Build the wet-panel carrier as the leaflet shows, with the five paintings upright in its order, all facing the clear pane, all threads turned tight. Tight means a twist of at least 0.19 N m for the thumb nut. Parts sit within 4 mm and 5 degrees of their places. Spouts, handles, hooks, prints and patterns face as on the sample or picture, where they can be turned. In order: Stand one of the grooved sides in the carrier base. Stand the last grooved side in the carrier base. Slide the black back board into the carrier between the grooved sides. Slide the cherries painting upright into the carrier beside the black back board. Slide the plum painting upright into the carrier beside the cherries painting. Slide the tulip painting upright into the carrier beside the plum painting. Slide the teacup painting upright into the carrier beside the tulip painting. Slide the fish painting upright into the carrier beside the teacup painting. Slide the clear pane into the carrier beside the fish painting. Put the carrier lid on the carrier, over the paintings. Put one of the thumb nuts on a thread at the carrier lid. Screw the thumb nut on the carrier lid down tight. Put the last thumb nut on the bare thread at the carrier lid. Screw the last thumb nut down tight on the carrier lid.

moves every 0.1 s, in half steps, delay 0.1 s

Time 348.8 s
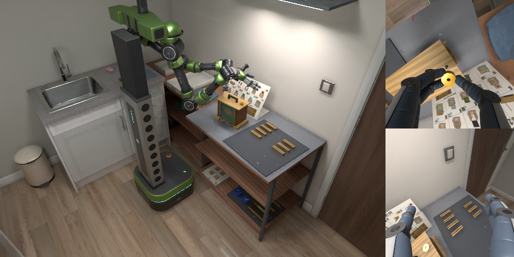C539 R591723636586550503504500400126t500425646i512574647m488574647e486757635 L550773699500600500492500600016t500517645i512484646m488483646e469720708

L495518497
hold
hold
hold
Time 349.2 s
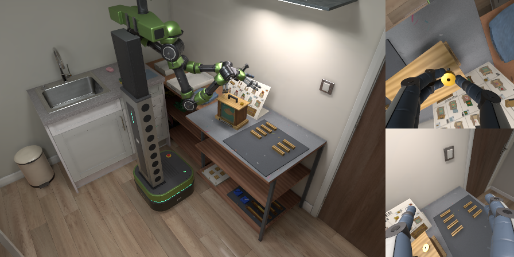C539 R591723636586550503504500400126t500425646i512574647m488574647e486757635 L550776699500600500493500600016t500517645i512484646m488483646e468720708

hold
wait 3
L496510500
L497520498
L497526498
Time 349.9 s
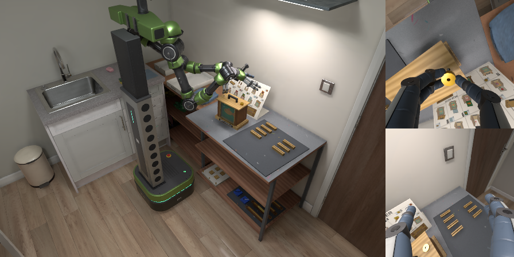C539 R591723636586550503504500400126t500425646i512574647m488574647e486757635 L550776699500600500493500600016t500517645i512484646m488483646e468720708

L498522499
L497518501
L497514501
L496512500
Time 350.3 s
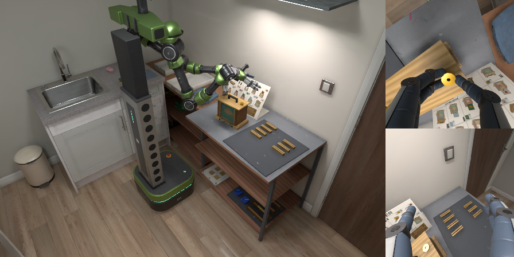C539 R591723636586550503504500400126t500425646i512574647m488574647e486757635 L550780698500600500493500600016t500517645i512484646m488483646e469719708

L496510500
hold
hold
hold
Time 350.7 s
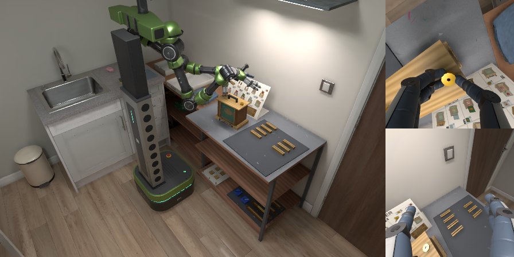C539 R591723636586550503504500400126t500425646i512574647m488574647e486757635 L550782698500600500493500600016t500517645i512484646m488484646e469719708

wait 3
L497500501500512500500
L497502501500530500500
L497502501500560500500
L497502501499588497500
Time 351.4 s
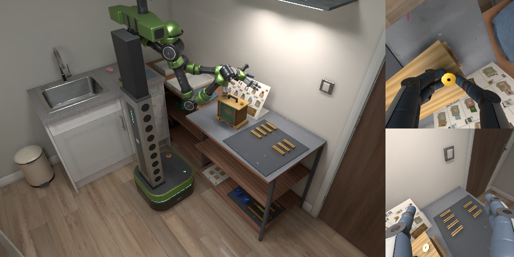C539 R591723636586550503504500400126t500425646i512574647m488574647e486757635 L550782698500600500502500600016t500517645i512484646m488484646e467722708

L496502500499608497500
L496502500501618498500
L496502500501622498500
L496502500503622499500
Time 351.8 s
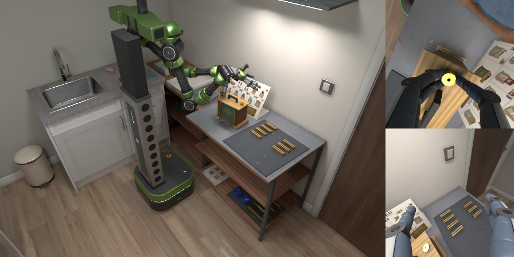C539 R591723636586550503504500400126t500425646i512574647m488574647e486757635 L550782698500600499556501583016t500517645i512485646m488484646e457734711

L496502500501622498500
L496502500501620498500
L496502500501606498500
L496500500501588498500
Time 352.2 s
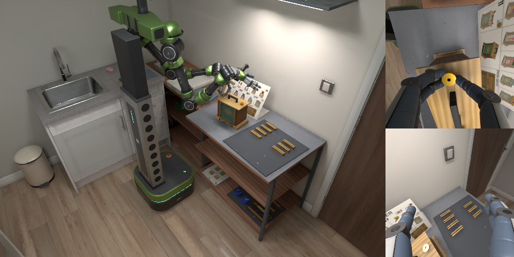C539 R591723636586550503504500400126t500425646i512574647m488574647e486757635 L550782698499600500595501531016t500517645i512485646m488484646e451741716

L497500501499558497500
L497500501498532499500
hold
hold
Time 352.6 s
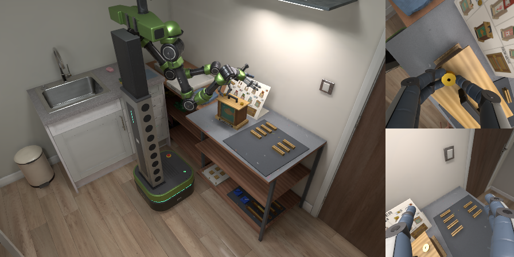C539 R591723636586550503504500400126t500425646i512574647m488574647e486757635 L550782698500600500600500500016t500517645i512485646m488484646e449742718

hold
hold
L496502503500496500500t500491497i500508497m500506498
L496502503500486500500t500501500i500501500m500501500
L496502503500448500500t500502500i500499500m500499500
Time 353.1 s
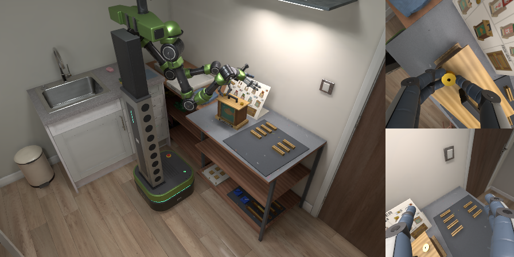C539 R591723636586550503504500400126t500425646i512574647m488574647e486757635 L550782698500600500600500499016t500517645i512484646m488484646e449742718

L496502503500406500500t500503500i500497500m500498500
L496502503500374500500t500503500i500496500m500496500
L497500501501360498500i500495500m500496500
L499498502503356499500t500502500i500497500
